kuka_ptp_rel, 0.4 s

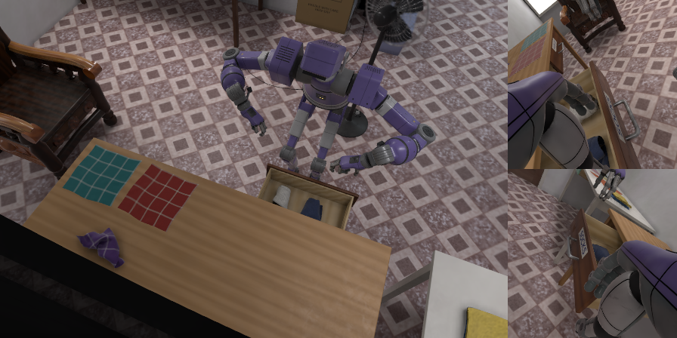R joints 8 67 24 137 -79 65 142, 337 -208 863, 6 16 -99, 33 93 17, 36, tips 15 21 124, 24 72 125, 6 72 125, -10 40 66. L joints 59 70 -14 120 106 -82 -41, 400 243 901, 0 -1 -100, -18 98 -1, 85, tips 15 3 124, 24 -97 125, 7 -96 125, -10 -40 66. Torso joints 327. Base. Camera 1272 197 2184, -47 -21 -86, -43 90 1

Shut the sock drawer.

R: PTP_REL {A1 0.15, A2 0.15, A3 -0.32, A4 -0.11, A5 -0.04, A6 -0.17, A7 -0.01}
L: PTP_REL {A1 -20.32, A2 7.79, A3 14.78, A4 0.65, A5 6.36, A6 10.72, A7 -5.56}
L: GRIP(48.9)
L: SET_thumb({thumb_x 0.2, thumb_y -15.8, thumb_z 0.1})
L: SET_index({index_x 0.0, index_y 17.3, index_z 0.1})
L: SET_middle({middle_x -0.3, middle_y 17.0, middle_z 0.0})
